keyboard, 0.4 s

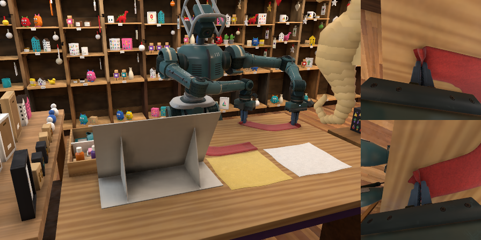R 354 546 1538, 0 100 -1, 79 0 -61, 4. L 623 545 1496, 0 100 0, -95 0 -30, 4. Base. Camera 560, 0 33 94, 100 1 0

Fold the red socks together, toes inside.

R> a3 r31 s10 z2 L> a3 r30 s10 e1 x4
